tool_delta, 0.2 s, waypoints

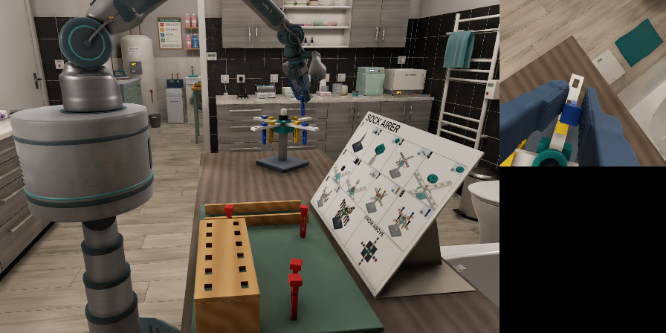R 218 160 1351, 30 91 28, 69 -1 -72, 17. Base. Camera 413, 0 31 95, 100 1 0

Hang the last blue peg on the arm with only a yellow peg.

R503497502500500501483 B501500500
